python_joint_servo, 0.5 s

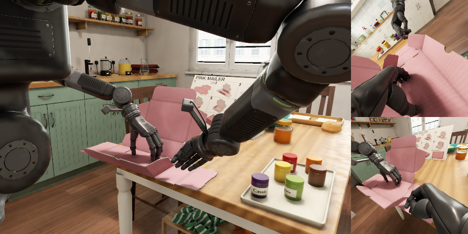R joints 56 66 -104 107 -5 5 118, 342 -161 73, -20 68 -71, 96 29 0, 0, tips 15 67 109, 21 46 119, 5 40 114, -13 67 122, -28 70 109. L joints 58 31 -90 79 94 -39 -50, 438 53 17, 1 -1 -100, -9 100 -1, 76, tips 15 -2 124, 21 -92 125, 4 -92 125, -12 -93 122, -27 -93 108. Torso joints 351. Base. Camera -186 -553 353, 78 58 -22, 60 -80 1
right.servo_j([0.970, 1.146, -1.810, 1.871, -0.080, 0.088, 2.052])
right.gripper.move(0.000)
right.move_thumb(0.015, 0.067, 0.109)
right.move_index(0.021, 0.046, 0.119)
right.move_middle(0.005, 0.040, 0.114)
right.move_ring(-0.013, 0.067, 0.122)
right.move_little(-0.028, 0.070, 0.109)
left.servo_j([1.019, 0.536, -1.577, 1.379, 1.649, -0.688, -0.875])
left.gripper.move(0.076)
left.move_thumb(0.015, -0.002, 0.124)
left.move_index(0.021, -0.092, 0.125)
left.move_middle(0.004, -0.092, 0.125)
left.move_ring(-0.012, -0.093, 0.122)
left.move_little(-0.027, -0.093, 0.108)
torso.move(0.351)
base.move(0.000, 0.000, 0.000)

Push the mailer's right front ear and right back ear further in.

right.servo_j([0.974, 1.146, -1.814, 1.871, -0.079, 0.088, 2.054])
right.gripper.move(0.056)
right.move_thumb(0.013, 0.014, 0.125)
right.move_index(0.022, 0.087, 0.126)
right.move_middle(0.002, 0.084, 0.125)
right.move_ring(-0.013, 0.089, 0.122)
right.move_little(-0.028, 0.091, 0.108)
left.servo_j([1.002, 0.531, -1.581, 1.360, 1.653, -0.684, -0.891])
left.gripper.move(0.061)
left.move_thumb(0.017, -0.006, 0.124)
left.move_middle(0.004, -0.091, 0.126)
left.move_little(-0.027, -0.094, 0.107)
